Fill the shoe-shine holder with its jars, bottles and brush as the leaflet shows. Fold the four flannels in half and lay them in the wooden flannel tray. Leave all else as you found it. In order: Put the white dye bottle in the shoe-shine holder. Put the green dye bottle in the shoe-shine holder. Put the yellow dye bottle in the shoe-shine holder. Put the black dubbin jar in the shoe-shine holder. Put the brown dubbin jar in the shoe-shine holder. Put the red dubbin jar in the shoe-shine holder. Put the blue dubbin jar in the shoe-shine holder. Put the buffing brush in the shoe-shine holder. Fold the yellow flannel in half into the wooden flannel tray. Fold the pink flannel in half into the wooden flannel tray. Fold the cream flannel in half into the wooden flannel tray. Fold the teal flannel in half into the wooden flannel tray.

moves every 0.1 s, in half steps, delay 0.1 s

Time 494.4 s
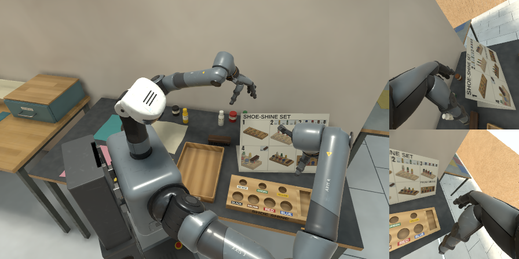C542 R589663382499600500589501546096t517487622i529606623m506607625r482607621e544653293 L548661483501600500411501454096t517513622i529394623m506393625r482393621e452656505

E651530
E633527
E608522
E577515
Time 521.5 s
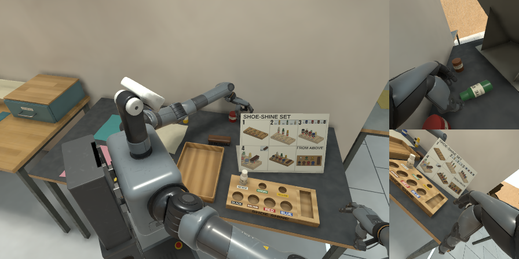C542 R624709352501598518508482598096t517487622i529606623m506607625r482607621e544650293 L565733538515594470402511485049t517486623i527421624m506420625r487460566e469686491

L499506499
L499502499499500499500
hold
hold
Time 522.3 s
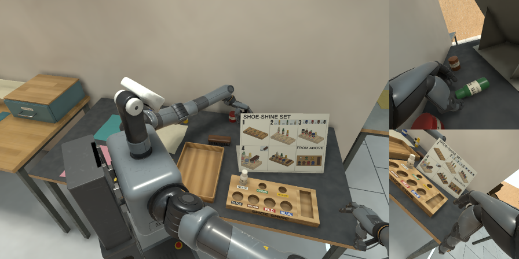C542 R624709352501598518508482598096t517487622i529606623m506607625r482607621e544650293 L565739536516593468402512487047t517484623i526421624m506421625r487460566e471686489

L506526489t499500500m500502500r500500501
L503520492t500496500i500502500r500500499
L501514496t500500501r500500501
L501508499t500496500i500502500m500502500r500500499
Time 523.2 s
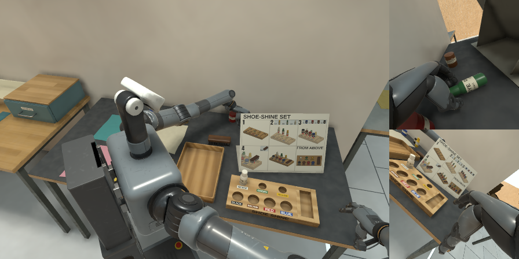C542 R624709352501598518508482598096t517487622i529606623m506607625r482607621e544650293 L567745534516593468402512487041t517482623i526425624m506424624r487460567e474687487

Li500504500
Lt500496500i500504500m500505500
Lt500496500i500504500m500505500
Li500504500m500505500
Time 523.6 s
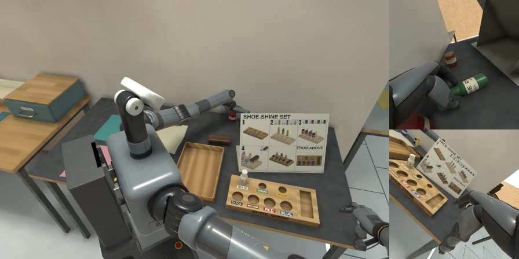C542 R624709352501598518508482598096t517487622i529606623m506607625r482607621e544650293 L567745534516593468402512487030t517476624i526430624m506431625r487460567e474687487

Lt500496500i500504500m500505500
Lt500496500i500504500m500505500
Lt500499500i500504500m500502500
Lt500501500i500504500m500499500
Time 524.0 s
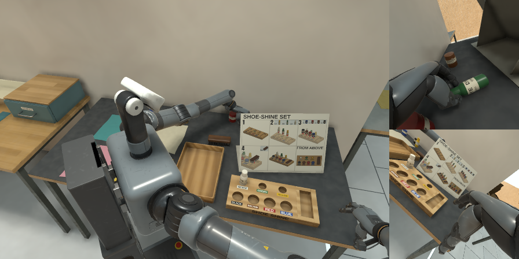C542 R624709352501598518508482598096t517487622i529606623m506607625r482607621e544650293 L567745534516593468402512487022t517473624i525435624m506436625r487460567e474687487

Li500504500
Li500505500
Lt500495499i500501500m500503499
Lt501489498i500502499m500505498r500500497
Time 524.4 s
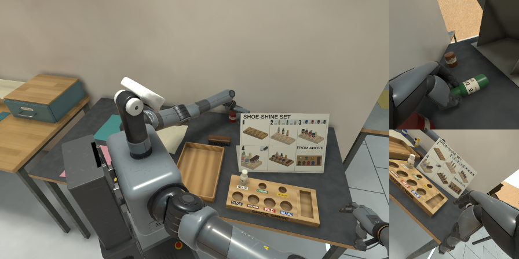C542 R624709352501598518508482598096t517487622i529606623m506607625r482607621e544650293 L567745534516593468402512487022t517475624i525438625m506434625r487460567e474687487

Lt501484496i500504498m500507497
Li500506498m500507498r500500497
Lt501486496i499507498r500500497
Lm500508498r500500497
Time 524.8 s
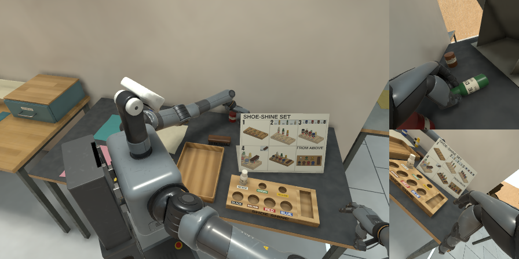C542 R624709352501598518508482598096t517487622i529606623m506607625r482607621e544650293 L566745534516593468402512487018t517471623i525437624m506436624r487460564e474687487

Lt501486496i499508498m500508497r500500497
Lr500500497
Lt501485496
L499492499r500499497
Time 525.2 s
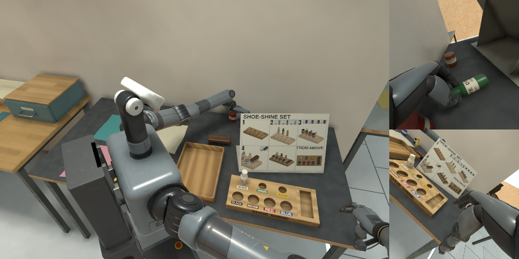C542 R624709352501598518508482598096t517487622i529606623m506607625r482607621e544650293 L567745534516593468402512487018t517472623i525438625m506437625r487460560e474687487

L499476496
L494460494
L491448494503502500500t502485496r500499498
L484442496508502500500t502484496m500509497
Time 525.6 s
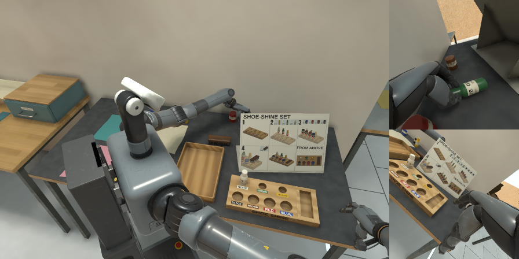C542 R624709352501598518508482598096t517487622i529606623m506607625r482607621e544650293 L566739533516593468402512487015t517470623i525441624m506437625r487459558e469690488

L479444496518502498500m500510496r500499499
L469448497525504500500e434516522
L462452499528506500500t500493498i500503500m500505499
L469462500523504500500i500503499
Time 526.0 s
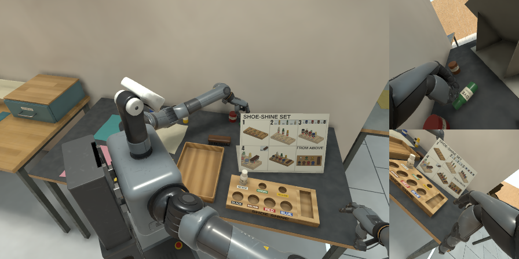C542 R624709352501598518508482598096t517487622i529606623m506607625r482607621e544650293 L561728533515597482401514491000t518457620i524445623m506446621r486458556e458694492

L486482497t499506504i500500502m500498504r500502510
L499496499t499505503i500501501m500500503
Lt499503502m500501502
Lt500497501i500504500m500504500
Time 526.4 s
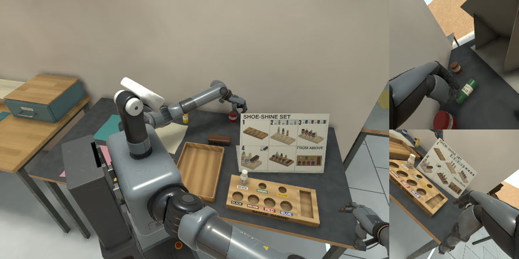C542 R624709352501598518508482598096t517487622i529606623m506607625r482607621e544650293 L558724534515598489401514493000t517461623i524445624m506445625r487460565e451694494

Lt500498500i500501500m500501500
Lt500496499i500502499m500502499
L501500501497498500500t500503499i500496500m500495500
L504502501494496500500t500517501i501485501m500481501
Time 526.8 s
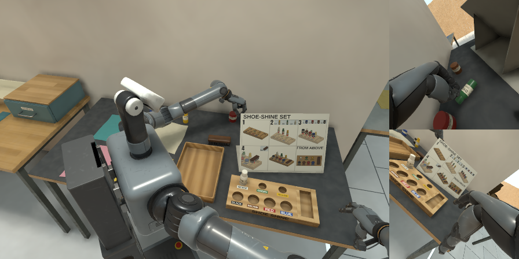C542 R624709352501598518508482598096t517487622i529606623m506607625r482607621e544650293 L558724534515598489401514493000t517459623i524447624m506448624r487459566e451694494

L504504501494494500500t500529501i502475501m500472501
L506506503492490500500t500527500i502479500m500479500
L507506504489488500500i502482499m500484499
L509506506486488500500t500508499
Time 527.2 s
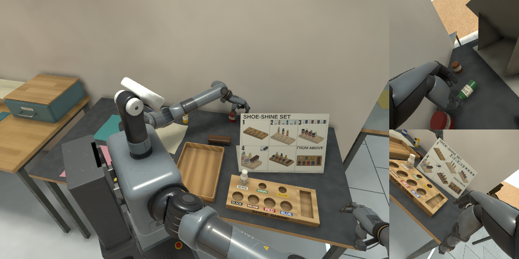C542 R624709352501598518508482598096t517487622i529606623m506607625r482607621e544650293 L559725534516597484402514486046t517486624i526424625m506423625r487459566e452694493

L509510506486488500500
L510512504486486500500m500498500
L510514504484486501500
L509516506484486501500
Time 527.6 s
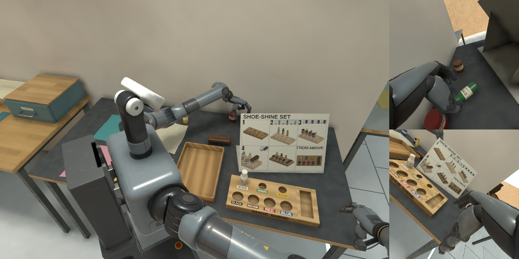C542 R624709352501598518508482598096t517487622i529606623m506607625r482607621e544650293 L561727535518595475404511475058t517491623i527416624m506416624r487459566e455694492

L510518504486486500500
L510520504486486500500
L510520504486486500500
L507518504489488500500
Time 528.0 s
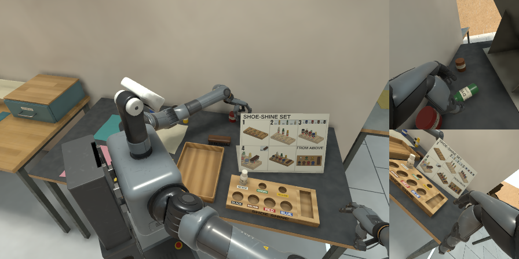C542 R624709352501598518508482598096t517487622i529606623m506607625r482607621e544650293 L563731535520592466407507465058t517491623i527416624m506416624r487459566e458694491

L506516503489490500500
L506516503492490500500
L506514503493492499500
L503510503494494500500
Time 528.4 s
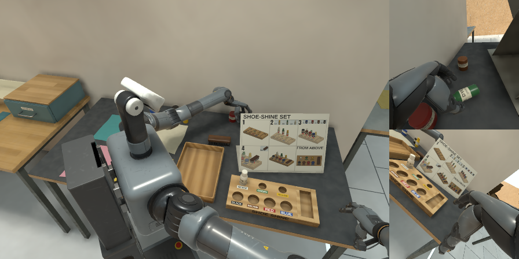C542 R624709352501598518508482598096t517487622i529606623m506607625r482607621e544650293 L565735536523589461410504457058t517491623i527416624m506416624r487459566e461695490

L501504501
hold
hold
L506516491t500499500i500501500m500501500
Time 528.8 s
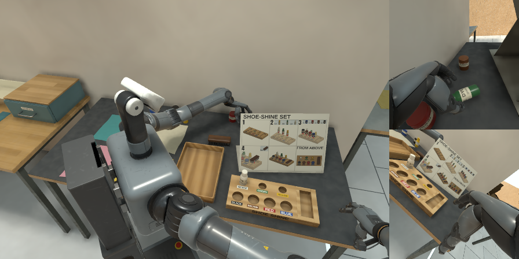C542 R624709352501598518508482598096t517487622i529606623m506607625r482607621e544650293 L565736536524588460411504455058t517491623i527416624m506416624r487459566e462695489

L508532483t500498500m500500501
L510538482t500494500i500503500m500502500
L508532486t500497500m500502500
L507526487t500494500i500503500m500503499
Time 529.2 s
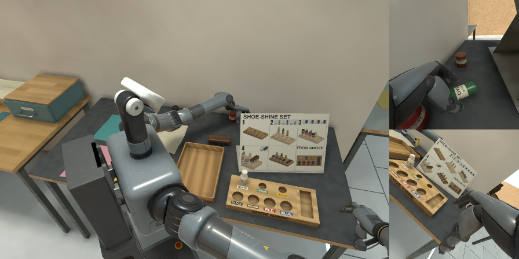C542 R624709352501598518508482598096t517487622i529606623m506607625r482607621e544650293 L567742533524588460411504455054t517488623i527418624m506417625r487459566e463696488

L503520492t500499500m500502500
L503512494t500497500i500502500
L501508496t500501500i500501500
hold
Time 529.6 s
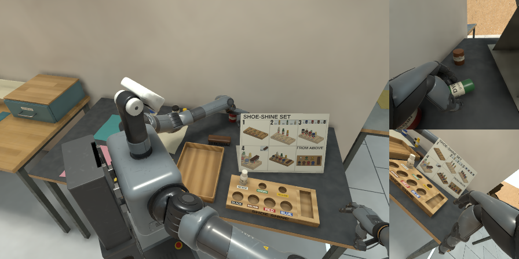C542 R624709352501598518508482598096t517487622i529606623m506607625r482607621e544650293 L568746531524588460411504455049t517485623i527420624m506420625r487459566e464698486

Lt500502500
Lt500498500i500503500m500503500
Lt500495500i500505500m500505500
Lm500505500
Lt500496500i500505500m500505500
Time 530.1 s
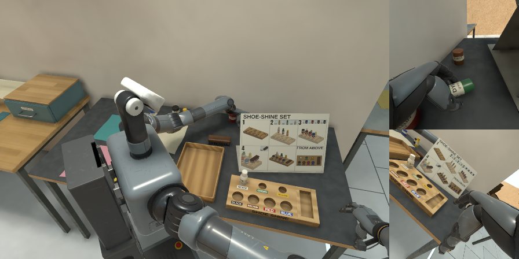C542 R624709352501598518508482598096t517487622i529606623m506607625r482607621e544650293 L568746531524588460411504455044t517483623i526424624m506423625r487459566e464698486

L500500500t500496500i500504500m500505500
Li500504500m500505500
Lt500496500i500504500m500505500
Lt500496500i500504500m500499500
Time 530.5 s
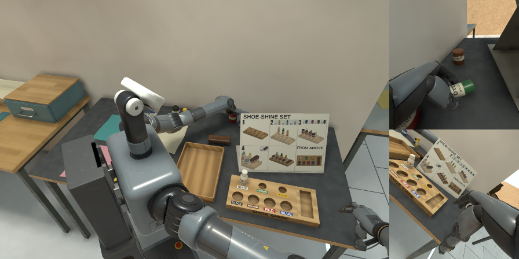C542 R624709352501598518508482598096t517487622i529606623m506607625r482607621e544650293 L568746531524588460411504455034t517479623i526428624m506429625r487459566e464698486

Lt500496500i500504500
Lt500501500i500501500
Lt500494499i500503499m500505499
Lt501487497i500506499m500509498r500500497
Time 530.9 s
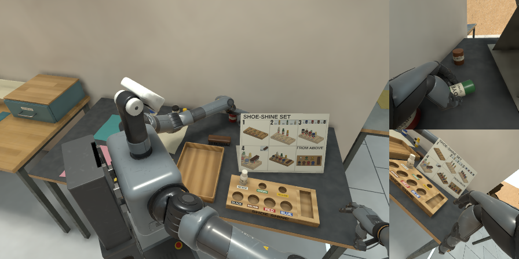C542 R624709352501598518508482598096t517487622i529606623m506607625r482607621e544650293 L568746531524588460411504455033t517478624i526431625m506427625r487459566e464698486

Lt502480495i499509498m500512497
Lm500509497
Lt502481495i499510497m500510497r500500497
hold
Lr500500497
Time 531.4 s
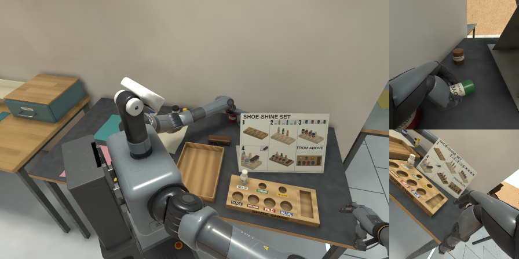C542 R624709352501598518508482598096t517487622i529606623m506607625r482607621e544650293 L568746531524588460411504455027t517475623i525432624m506431624r487459562e464698486

L500498500i499509498r500500497
L500494500
L499490499r500499497
L499484499
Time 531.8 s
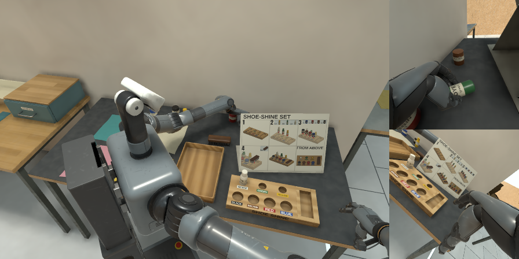C542 R624709352501598518508482598096t517487622i529606623m506607625r482607621e544650293 L568746531524588460411504455027t517475623i525432624m506432624r487459559e464698486

L500482497
L499476496r500499499
L499474496
L497474497
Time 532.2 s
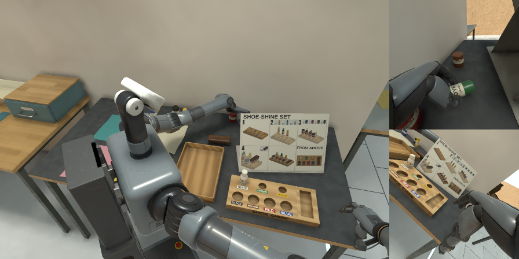C542 R624709352501598518508482598096t517487622i529606623m506607625r482607621e544650293 L568742530524588460411504455027t517475623i525432624m506432624r487458557e462698487

L497478497
L499486499
hold
hold
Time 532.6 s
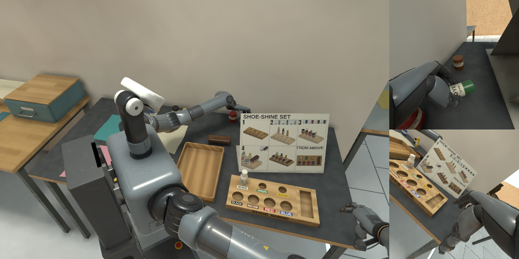C542 R624709352501598518508482598096t517487622i529606623m506607625r482607621e544650293 L567738530524588460411504455027t517475623i525432624m506432624r486458557e461698488

hold
L493484499
L484468496504502501500
L475458497507502501500
L472454497510504501500
